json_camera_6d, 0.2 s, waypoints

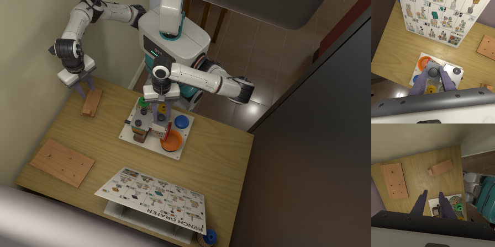R -411 -135 996, -13 40 91, 62 -68 39, 38. L -100 -25 987, -8 62 78, -98 11 -19, 39. Base. Camera 1171, 13 -40 -91
{"right": {"position": [-0.411, -0.135, 0.996], "rotation": [-0.772, -0.613, 0.164, 0.623, -0.680, 0.387], "gripper": 0.038}, "left": {"position": [-0.100, -0.025, 0.987], "rotation": [0.205, 0.773, -0.600, -0.975, 0.111, -0.191], "gripper": 0.039}, "base": [0.000, 0.000, 0.000]}

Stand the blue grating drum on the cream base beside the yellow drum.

{"right": {"position": [-0.411, -0.135, 0.996], "rotation": [-0.772, -0.613, 0.164, 0.623, -0.680, 0.387], "gripper": 0.038}, "left": {"position": [-0.098, -0.029, 0.977], "rotation": [0.205, 0.773, -0.600, -0.975, 0.110, -0.192], "gripper": 0.039}, "base": [0.000, 0.000, 0.000]}
